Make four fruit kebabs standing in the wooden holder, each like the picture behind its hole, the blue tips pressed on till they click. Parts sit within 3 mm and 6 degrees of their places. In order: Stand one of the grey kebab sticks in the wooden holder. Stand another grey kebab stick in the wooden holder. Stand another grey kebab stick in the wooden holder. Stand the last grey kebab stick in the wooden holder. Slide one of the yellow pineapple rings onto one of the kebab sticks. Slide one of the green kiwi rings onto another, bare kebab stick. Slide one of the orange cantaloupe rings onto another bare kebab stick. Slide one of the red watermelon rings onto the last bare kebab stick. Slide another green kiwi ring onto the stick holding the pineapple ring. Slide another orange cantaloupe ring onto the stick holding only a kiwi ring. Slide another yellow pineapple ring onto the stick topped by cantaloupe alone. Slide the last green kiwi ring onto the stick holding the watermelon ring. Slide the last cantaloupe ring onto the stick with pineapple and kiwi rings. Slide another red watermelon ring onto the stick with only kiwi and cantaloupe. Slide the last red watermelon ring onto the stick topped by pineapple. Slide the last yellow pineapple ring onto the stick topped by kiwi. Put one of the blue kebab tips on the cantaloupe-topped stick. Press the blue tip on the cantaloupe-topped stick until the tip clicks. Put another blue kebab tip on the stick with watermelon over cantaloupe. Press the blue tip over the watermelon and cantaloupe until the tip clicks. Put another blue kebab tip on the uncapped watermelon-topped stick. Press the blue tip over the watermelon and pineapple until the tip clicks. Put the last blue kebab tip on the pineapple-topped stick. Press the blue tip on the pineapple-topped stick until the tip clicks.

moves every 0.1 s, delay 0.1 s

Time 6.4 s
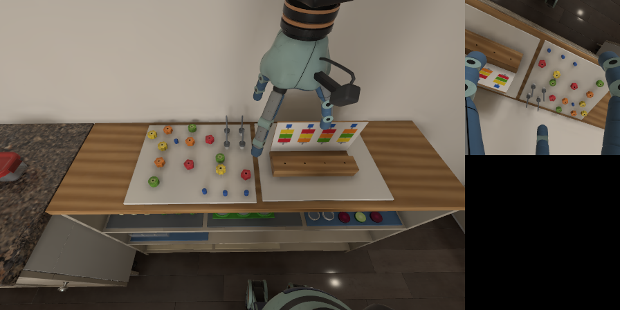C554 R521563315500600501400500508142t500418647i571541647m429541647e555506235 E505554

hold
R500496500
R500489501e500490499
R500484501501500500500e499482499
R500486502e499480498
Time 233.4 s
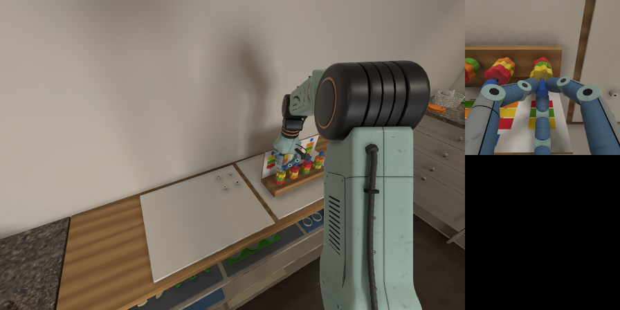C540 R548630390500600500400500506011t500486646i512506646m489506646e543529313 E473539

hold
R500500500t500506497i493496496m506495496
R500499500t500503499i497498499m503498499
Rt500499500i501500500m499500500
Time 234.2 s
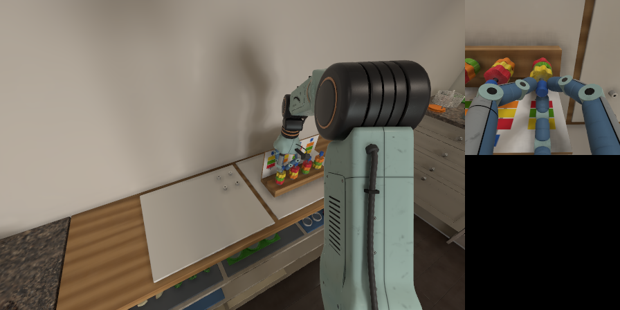C540 R548629390500600500400500506017t500482646i515507646m487508647e543529312 E473539

R501489500i502502500
R501493500
hold
hold
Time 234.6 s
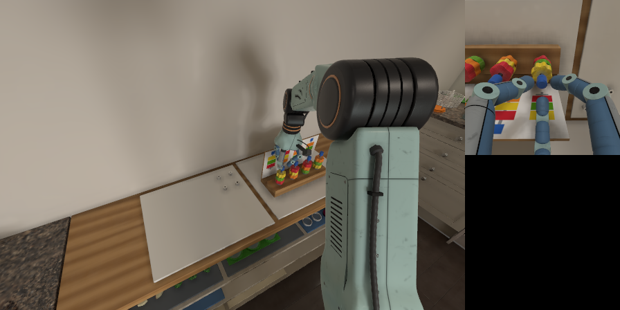C540 R549624390500600500400500506026t500479646i518510646m482510647e543528311 E473539

Rt500505500i496498500m504497500
hold
Rt500505500i496498500m505497500
Rt500505500i496498500m505498500
Rt500505500i496498500m505498500
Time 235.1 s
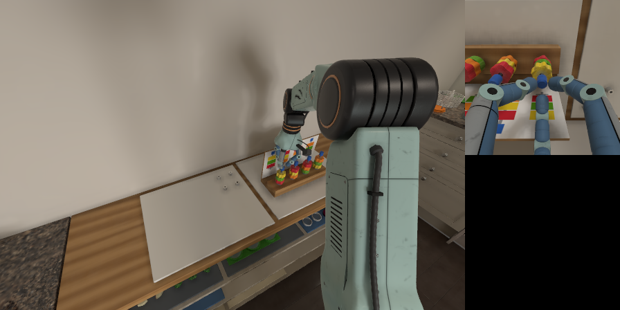C540 R549624390500600500400500506016t500485646i514508647m486508647e543528311 E473539

Rt500505500i496498500m505497500
Rt500505500i496498500m505497500
Rt500505500i496497500m505497500
Rt500505500i496497500m505497500
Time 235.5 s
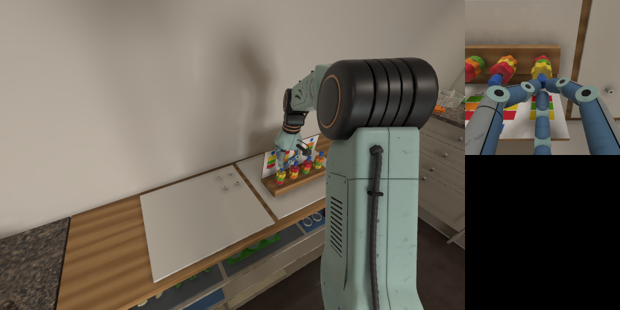C540 R549624390500600500400500506004t500491647i510506647m492505647e543528311 E473539

Rt500504500i495497500
Rt500502500m502498499
R500503500t500505498i494497497m507495496
R500507500t500506497i494497496m508495496
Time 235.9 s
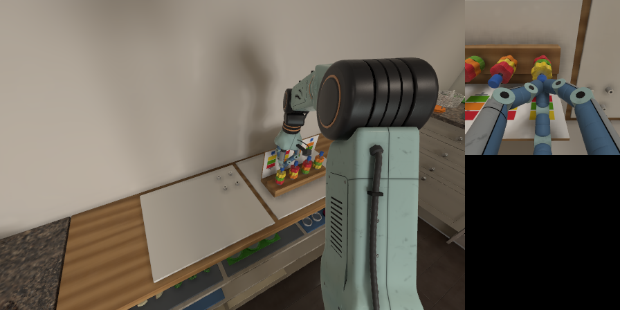C540 R549625390500600500400500506000t500493648i507504648m493504648e543528311 E473539

R500509501i494497496
R500512500t500507496i492496495m509495495
R500515500t500508496i491495495m510494494
R500518499
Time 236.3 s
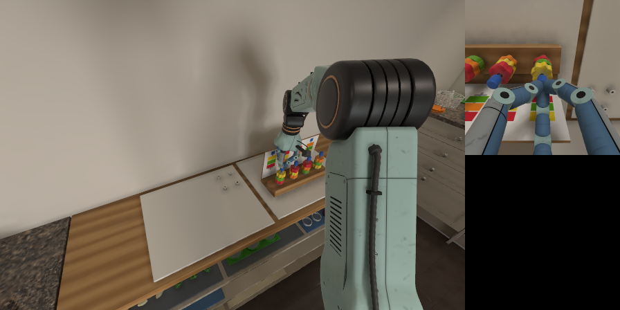C540 R549626391500600501400500506000t500493647i508504647m494504647e543528312 E473539

hold
R500515500t500509496i489494494m510494495
R500508501
R500500501t500511495i487493493m512492494
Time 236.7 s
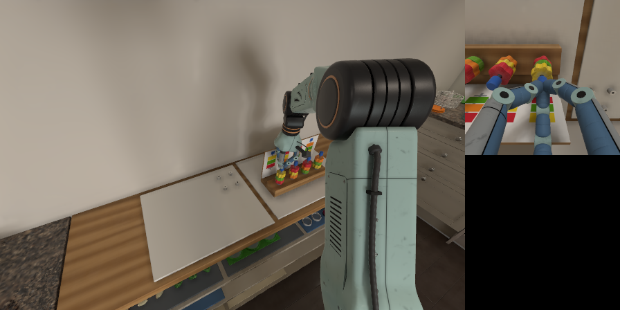C540 R549626391500600501400500506000t500493647i508504647m496503646e543528312 E473539

R500496501i487493492
R499494500
R499495500
R500498500
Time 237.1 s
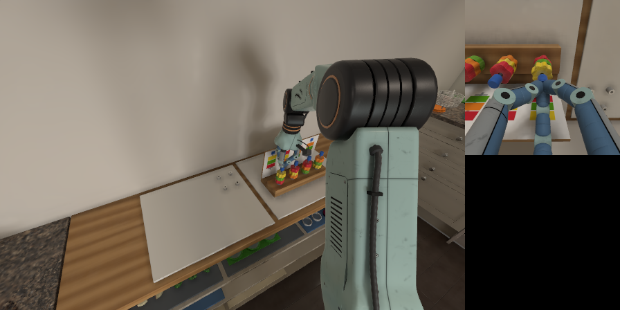C540 R549624390500600500400500506000t500494647i507504647m495504647e543528311 E473539

hold
hold
R498496495t500510495i488493493
R495491490t500498499i499500498m501498497
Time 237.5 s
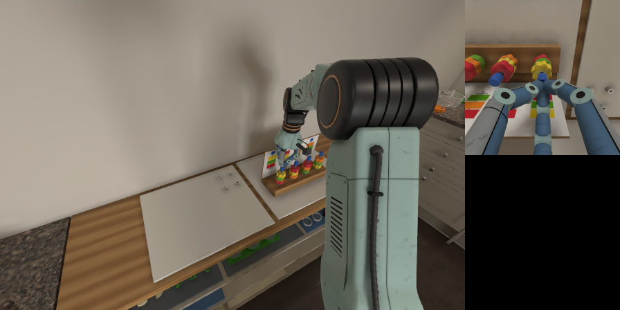C540 R549624390500600500400500506000t500494647i507504647m495504647e543527310 E473539

R491483481t500474501i520512501m479512501
R487477474t500464500i534520500m465520500
R485474470t500464499i533519500m466520500
R485475470t500478498
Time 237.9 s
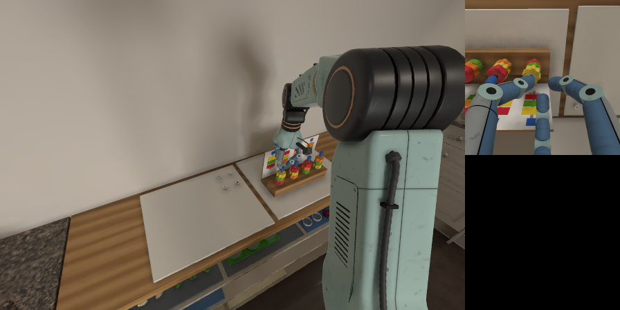C540 R545617383500600500400500506035t500472648i522512648m480512648e541522302 E473539

R486478472t500491499i509505499
R488483476m496502499
R492491483
R495498490
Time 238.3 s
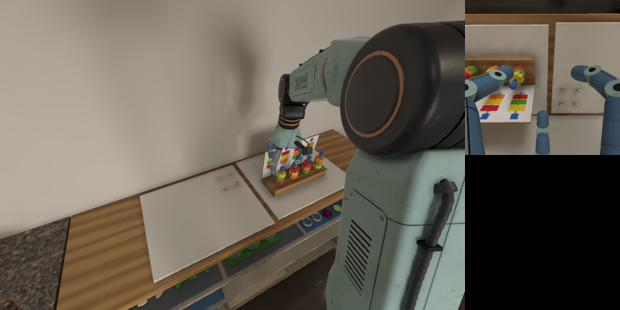C540 R538607370500600501400500506081t500451647i542524647m458525647e539516287 E473539

hold
hold
R500500500
hold
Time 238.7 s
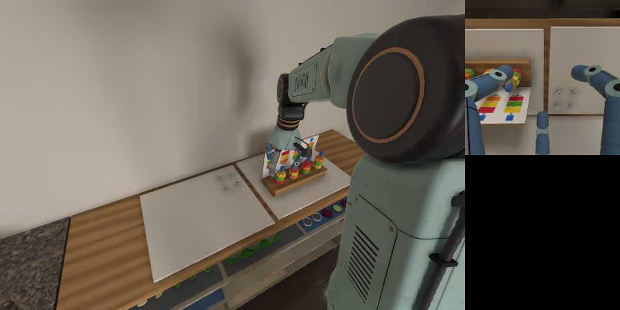C540 R537607368500600500400500506082t500451647i542524647m458525646e539516286 E473539

R500500500
hold
hold
hold
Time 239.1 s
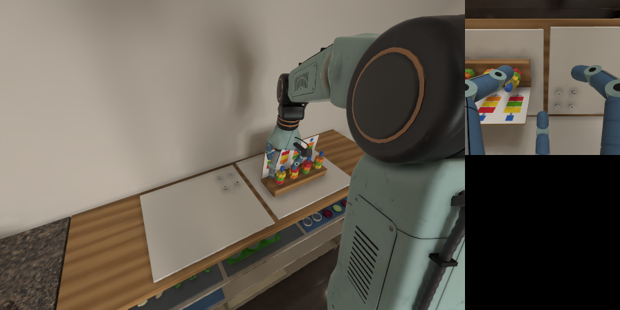C540 R537607368500600500400500506082t500451647i542524647m458525646e539516286 E473539

hold
hold
